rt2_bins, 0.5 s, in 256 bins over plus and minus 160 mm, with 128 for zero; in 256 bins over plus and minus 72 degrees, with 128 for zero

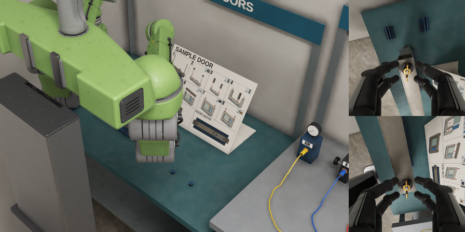R 490 172 1036, 1 0 -100, 98 -19 1, 33, tips 18 -24 146, 18 25 147, -18 24 147, -18 -25 147. L 488 522 1037, 0 -1 -100, 97 -24 0, 33, tips 19 25 147, 18 -25 147, -18 -25 147, -18 24 147. Base. Camera -538 -820 2121, 57 51 -64, 67 -74 1

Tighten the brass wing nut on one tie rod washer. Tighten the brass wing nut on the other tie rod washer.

0 128 128 128 128 128 127 216 128 133 128 128 122 128 128 121 128 128 135 128 128 128 128 128 128 124 223 128 120 128 128 135 128 128 136 128 128 120 128 128 128 128
